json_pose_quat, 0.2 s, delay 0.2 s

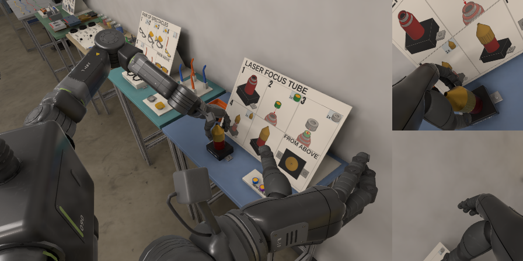R 469 -212 472, 59 79 -18, 80 -59 6, 96, tips 15 -12 123, 21 106 124, 4 106 125, -13 107 122, -28 104 102. L 475 280 98, -1 0 -100, -92 -39 1, 50, tips 15 -14 124, 23 -80 125, 6 -80 125, -10 -41 64, -21 -39 57. Base. Camera 297 -415 756, 11 74 -66, 95 -27 -14
{"right": {"position": [0.469, -0.212, 0.472], "rotation": [0.270, -0.676, -0.362, -0.583], "gripper": 0.096, "thumb": [0.015, -0.012, 0.123], "index": [0.021, 0.106, 0.124], "middle": [0.004, 0.106, 0.125], "ring": [-0.013, 0.107, 0.122], "little": [-0.028, 0.104, 0.102]}, "left": {"position": [0.475, 0.280, 0.098], "rotation": [0.003, 0.835, -0.550, -0.005], "gripper": 0.050, "thumb": [0.015, -0.014, 0.124], "index": [0.023, -0.080, 0.125], "middle": [0.006, -0.080, 0.125], "ring": [-0.010, -0.041, 0.064], "little": [-0.021, -0.039, 0.057]}, "base": [0.000, 0.000, 0.000]}

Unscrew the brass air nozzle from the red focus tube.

{"right": {"position": [0.469, -0.211, 0.472]}, "left": {"position": [0.474, 0.283, 0.097], "rotation": [0.002, 0.592, -0.806, -0.001], "middle": [0.007, -0.079, 0.125], "ring": [-0.010, -0.041, 0.066], "little": [-0.021, -0.039, 0.060]}}
